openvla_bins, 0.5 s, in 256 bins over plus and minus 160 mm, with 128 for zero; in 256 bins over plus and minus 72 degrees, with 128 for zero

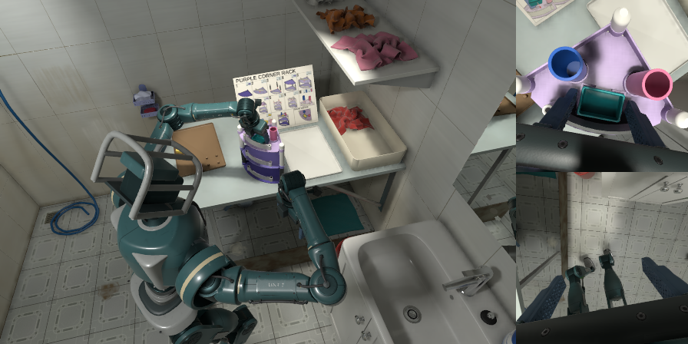R 113 170 1107, 6 67 74, 51 61 -60, 110. L 7 -150 1401, 25 42 87, 81 40 -42, 70. Base. Camera 1165, -6 -67 -74

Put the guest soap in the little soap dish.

128 128 128 128 128 128 255 118 123 108 128 128 128 161 128 128 128
